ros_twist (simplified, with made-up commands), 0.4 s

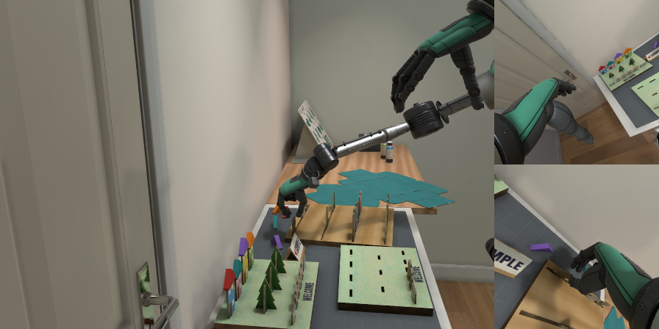R 651 -171 89, -2 -26 -97, 99 -11 1, 16, tips 15 31 124, 24 62 126, 6 62 126, -10 40 66, -21 39 60. L 348 430 506, 0 0 -100, -100 -1 0, 96, tips 15 12 123, 21 -106 124, 4 -106 125, -13 -107 122, -28 -104 102. Base. Camera 485 1252 621, 20 -95 -25, -98 -20 -4

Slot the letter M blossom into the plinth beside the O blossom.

right_twist: {linear: {x: 0.001, y: -0.001, z: -0.054}, angular: {x: 0.00, y: 0.00, z: 0.00}}
right_gripper: {position: 0.005}
right_thumb: {thumb_x: 0.000, thumb_y: 0.012, thumb_z: 0.000}
right_index: {index_x: 0.000, index_y: -0.015, index_z: 0.000}
right_middle: {middle_x: 0.000, middle_y: -0.015, middle_z: 0.000}
right_ring: {ring_x: 0.000, ring_y: 0.000, ring_z: 0.000}
right_little: {little_x: 0.000, little_y: 0.000, little_z: 0.000}
left_twist: {linear: {x: 0.000, y: 0.000, z: 0.000}, angular: {x: 0.00, y: 0.00, z: 0.00}}
left_gripper: {position: 0.096}
left_thumb: {thumb_x: 0.000, thumb_y: 0.000, thumb_z: 0.000}
left_index: {index_x: 0.000, index_y: 0.000, index_z: 0.000}
left_middle: {middle_x: 0.000, middle_y: 0.000, middle_z: 0.000}
left_ring: {ring_x: 0.000, ring_y: 0.000, ring_z: 0.000}
left_little: {little_x: 0.000, little_y: 0.000, little_z: 0.000}
cmd_vel: {linear: {x: 0.000, y: 0.000}, angular: {z: 0.000}}
